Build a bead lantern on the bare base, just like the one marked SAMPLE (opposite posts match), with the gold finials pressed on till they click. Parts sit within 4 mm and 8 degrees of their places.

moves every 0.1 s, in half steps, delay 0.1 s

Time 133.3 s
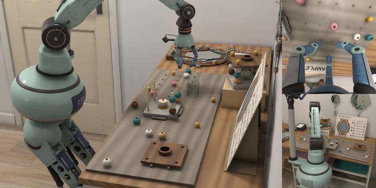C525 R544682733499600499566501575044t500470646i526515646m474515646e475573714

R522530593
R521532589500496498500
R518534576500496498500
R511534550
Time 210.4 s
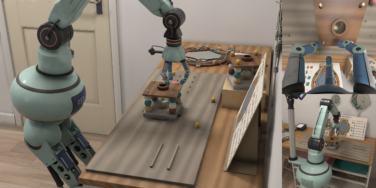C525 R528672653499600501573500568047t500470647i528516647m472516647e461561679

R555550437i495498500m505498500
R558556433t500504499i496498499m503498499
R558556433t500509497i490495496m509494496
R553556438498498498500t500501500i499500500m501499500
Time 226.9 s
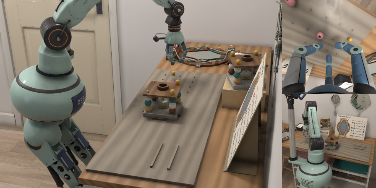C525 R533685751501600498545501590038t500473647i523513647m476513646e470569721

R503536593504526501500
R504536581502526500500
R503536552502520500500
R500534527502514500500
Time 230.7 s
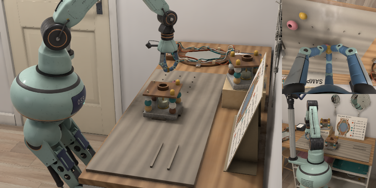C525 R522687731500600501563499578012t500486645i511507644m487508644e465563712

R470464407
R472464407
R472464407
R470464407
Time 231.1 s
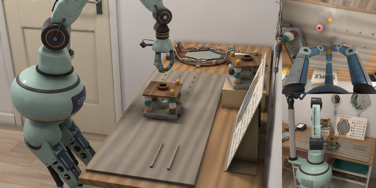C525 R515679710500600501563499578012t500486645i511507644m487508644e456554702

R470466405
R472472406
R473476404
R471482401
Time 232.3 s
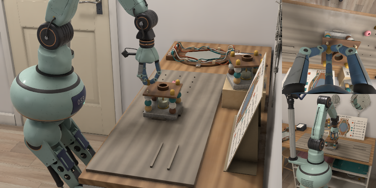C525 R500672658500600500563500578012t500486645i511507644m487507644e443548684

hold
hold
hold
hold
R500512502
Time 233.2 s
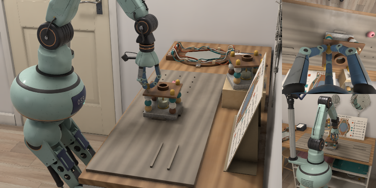C525 R499678658500600500563500578012t500486645i511507644m487507644e446550683

R500516500
R500516500
R500518500
R500516500
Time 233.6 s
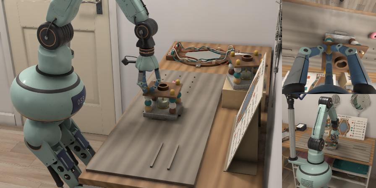C525 R499681658500600499563500578012t500486645i511506644m487507644e448551682

R500520500
R502520500
hold
hold
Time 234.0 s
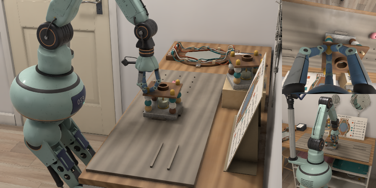C525 R499681658500600499563500577012t500486644i512506644m488507643e448552682

R500510500t500516492i480489487m520489488
R500504500t500506498i492496497m507496497
R500502500t500499500i501500500m499500500
Rt500497500i502501500m498501500
Rt500495500i504502500m496502500
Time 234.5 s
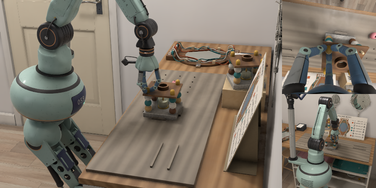C525 R499681658500600499563500578015t500484645i513507645m486508644e448551682

R500498500t500491500i509505500m492505501
R500484500t500491501i510506501m490505502
R502470502i507504501m494503502
R502464519t500497501
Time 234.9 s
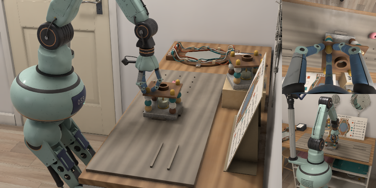C525 R499679658500600500563500578034t500475646i521512645m478513645e446550683

R501462539500502500500i501501501
R501466560500504500500
R501474576502504500500
R503492579502504500500
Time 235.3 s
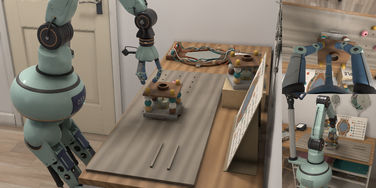C525 R500671669500600499565500576037t500473646i523513646m477513646e440546689

R504512573500504500500
R503528579500506500500
R503538587502506500500
R504542591502504500500
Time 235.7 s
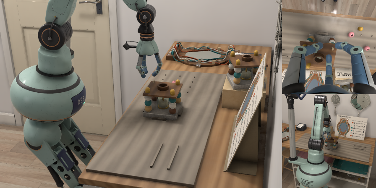C525 R500674686500600499568501574037t500473646i523514646m477513646e443547694

R502544591502504500500
R502546591502504500500
R504546589502506498500
R504544583
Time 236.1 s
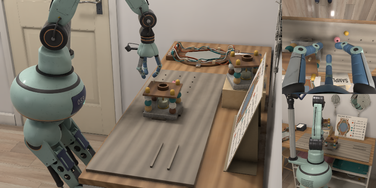C525 R501684707499600499570501571037t500473646i523514646m477513646e451551701

R502544572502504498500
R502542548502504500500
R501538523500504500500
R500530508
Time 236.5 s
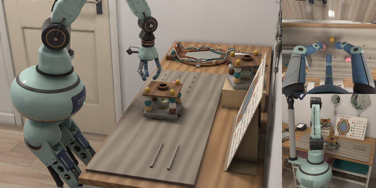C525 R501694720499600499572501569037t500473646i523514646m477513646e459557707

R500518502
R500508500
hold
hold
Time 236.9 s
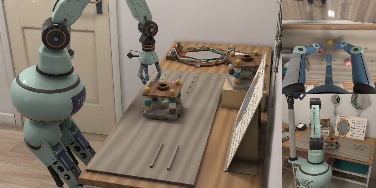C525 R501697720500600499573500569037t500473646i523514646m477513646e461558707

hold
hold
R500514502t500504500i496498500m504498500
R499528504
R499540504t500504500i496498500
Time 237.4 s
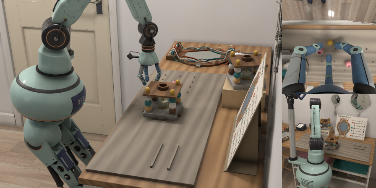C525 R501700721500600499573501569032t500476646i521512646m479512646e463560708

R500542502t500505499i493496498m506497498
R500534502t500504500i497498500m503498500
R500518500t500504501i497498501m503498501
R500508500t500503501i498498501m502499501
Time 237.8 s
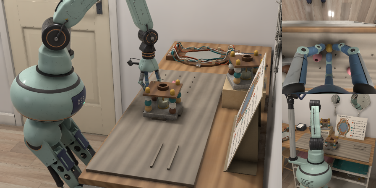C525 R501707721500600499573501569023t500481646i517510646m483510646e468565709

Rt500504500i497498500m503498500
Rt500508497i490494496m509495496
Rt500516492i480489488m520489488
Rt500503499i496498498m504498498
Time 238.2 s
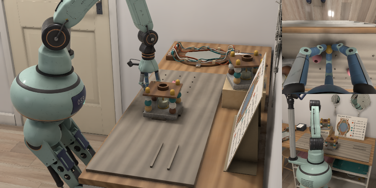C525 R501707721500600500573500569014t500485646i513507646m487508646e468565709

Rt500512494i485492491m515492491
Rt500520489i475486482m525486483
Rt500524486i471484478m528484479
Rt500522486
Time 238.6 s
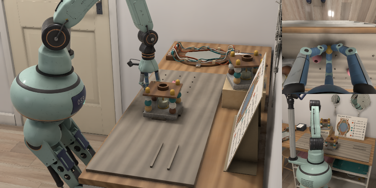C525 R501707721500600500573500569012t500486646i512507645m487508645e468565709

hold
hold
R500486500t500521487m528483479
R501472496
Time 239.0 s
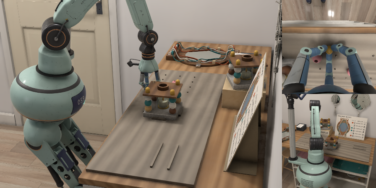C525 R501706721500600500573500569012t500487645i512507645m487508645e467564709

R502456480
R505442462
R508430448
R510426439
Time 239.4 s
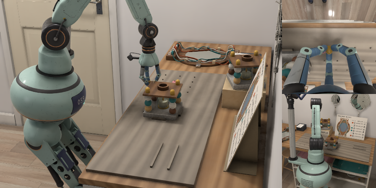C525 R502694714500600500573500569012t500487645i512507645m487508645e458556704

R511424433
R512428431
R513436425
R514444421
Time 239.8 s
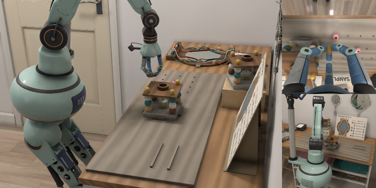C525 R505678698500600500573500569012t500487645i512507645m487508645e448549697

R511462427
R510480437
R508492457
R505498477500500500500
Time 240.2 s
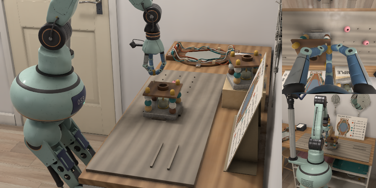C525 R507672684500600500573500569012t500487645i512507645m487508645e445548692

R500500492
hold
hold
hold
hold
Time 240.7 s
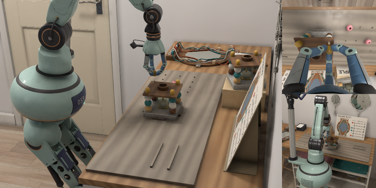C525 R507672683500600500573500569012t500487645i512507645m487508645e445548692

R500512500
R498524500
R498528500
R500526500
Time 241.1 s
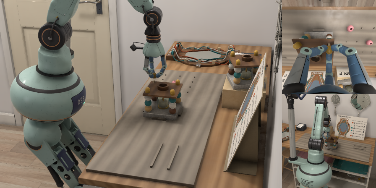C525 R507676683500600500573500569012t500487645i512507645m487508645e448550692

R500520500
R500516500
R500516500
R500518500
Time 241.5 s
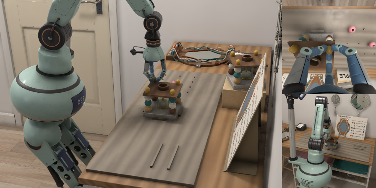C525 R507681683500600500573500569012t500487645i512507645m487508645e451551691

R500516500
R500520500
R502518500
hold
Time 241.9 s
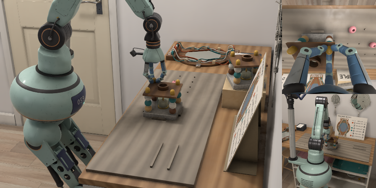C525 R507681683500600500573500569012t500486645i512507645m487507645e451552691

hold
R500510500t500512494i485492491m515491491
R500502500t500501500i499500500m501500500
Rt500498500i502501500m498501500
R500504500t500496500i503502500m497502500
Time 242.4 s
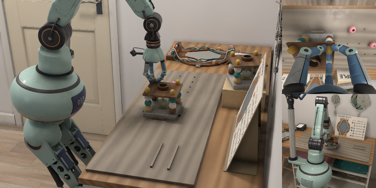C525 R507681683500600500573500569015t500485646i514507645m486508645e451551691

R500502500t500490500i508505500m492504500
R502496500t500488501i510506501m490505501
R500482500t500488501i508505501m493504501
R500466500t500496501
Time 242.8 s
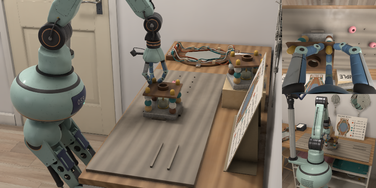C525 R507679683500600500573500569038t500472646i523513646m477513646e450551691

R496444499i501501501m499501501
R490428500t500494501i507504501m493504501
R467428501t500485500i514508500m486508500
R442438501
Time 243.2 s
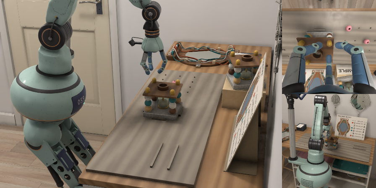C525 R503666683500600500573500569050t500466647i528516647m472516647e438545693

R424448501i509505500m491505500
R418456502
R428464502
R442474503
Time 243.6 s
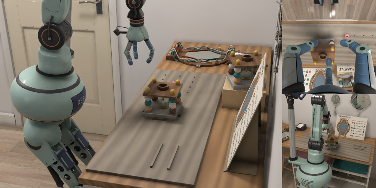C525 R487655684501600500573499569069t500457647i537521647m463521647e419539696

R463484502
R482492500
R492496500
R498498500
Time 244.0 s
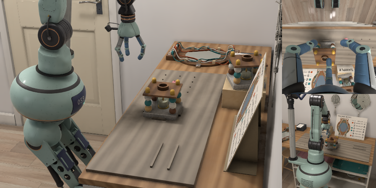C525 R482653684500600500572500569069t500457647i537521647m463521647e412538697

hold
hold
hold
hold
